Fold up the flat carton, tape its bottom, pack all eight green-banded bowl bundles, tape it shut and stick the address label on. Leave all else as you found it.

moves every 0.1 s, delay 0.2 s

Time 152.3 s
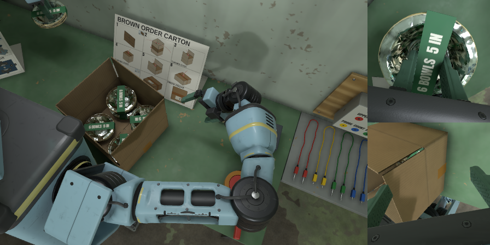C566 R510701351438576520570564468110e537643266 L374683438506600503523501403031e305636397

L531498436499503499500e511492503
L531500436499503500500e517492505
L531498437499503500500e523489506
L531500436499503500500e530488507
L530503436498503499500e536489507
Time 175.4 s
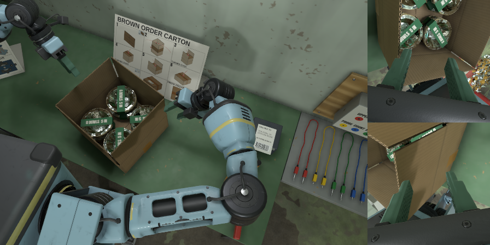C566 R487701348436576507575564485048e532647270 L404680371539587468566450444048e311640365

hold
hold
hold
hold
hold
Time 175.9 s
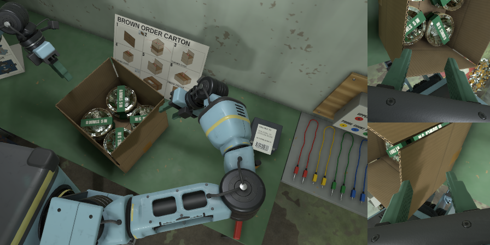C566 R486701349435576505575565486048e532647271 L402681370539587469568450446048e309640361

hold
hold
hold
hold
R489502482499506503460 L504508496500500500540
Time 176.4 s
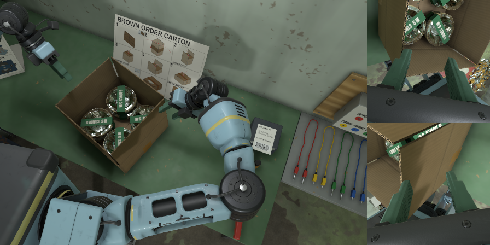C566 R486701349435576505575565486048e532647271 L402681370539587469568450446048e309640361

R479505465497511507460 L508516492500500500540
R475507457496513508460 L510520490500500500540
R474506457496514508500 L509519492500500500540
R474506458496514509500 L507521494500500500528
R472506463497513508500 L506523495
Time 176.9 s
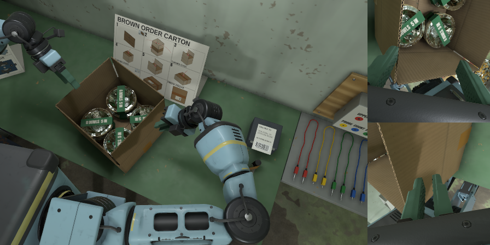C566 R476704332429569514564571470000e533652251 L406688366539587469568450446097e311643362

R467504483498510506500 L506523495
R464502505498506504500 L507520495
R471502514 L508514494
R481501513 L511506492501500501500
R485500511 L514502488502500502500
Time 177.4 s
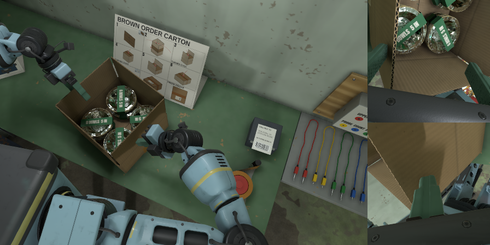C566 R459706326426563522551575458000e532654246 L409699363539587469568450446110e313648362

R484501512 L516503486503500503500
R481504515 L518505485503500503500
R479507518499500500500e500493537 L520508484502500503500
R480512517 L520512484
R483518515500500499500 L518515485501500500500
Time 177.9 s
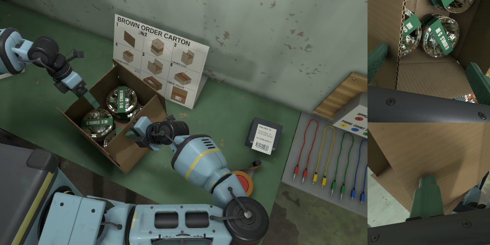C566 R450708333426564522552575458000e533652260 L418701356534590473570457444110e323646363

R487523510 L515519487501500500500
R492526506 L513522489500501501500
R497526503499499500500 L511523491500500501500
R500526501498499499500 L510525492501500501500
R502524499 L507528494505500506500
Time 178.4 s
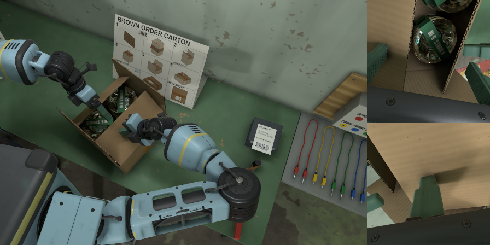C566 R444718338426564521552574458000e531653274 L426710350532591475571459442110e332649363

R504522497 L506530496509500512500
R506519495 L505529497511499513500e536492493
R507517494 L503526498510499513500
R508513494 L501523500509500511500
R508510495 L499521501509500510500
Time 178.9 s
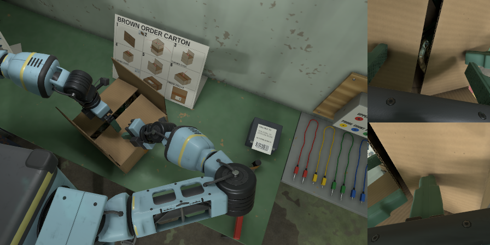C566 R445728337426564521553574458000e531656275 L429724348514598489577482438110e348648360

R508507495 L498518502507500508500
R507504495 L499515502505500507500
R506503496 L499513502503500504500
L499510502
L499507502
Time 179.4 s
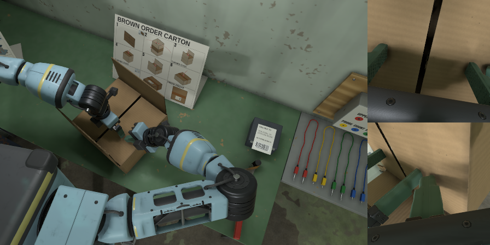C566 R447730335426565520553574458000e531657273 L428733348500600500578500437110e358649357

hold
hold
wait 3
R500500502
hold
hold
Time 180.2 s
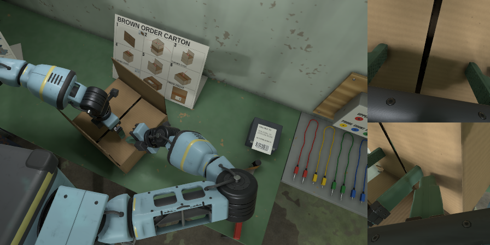C566 R448730335427565520553573457000e531657273 L428734348500600500578500437110e358649357

hold
R514480498500502497500
R528461497499504494500
R532452502499505492500
R529453508498504492500
R526452515497503491500
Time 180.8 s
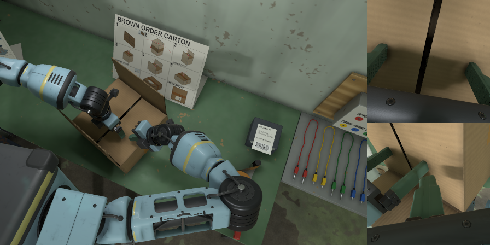C566 R455719335431569523555570455000e533652261 L428734348500600500578500437110e358649357

R525453521496503491500
R526458527496502491500e499483518
R527465534495501492500e497479529
R528479541495500493500
R528491547494499495500
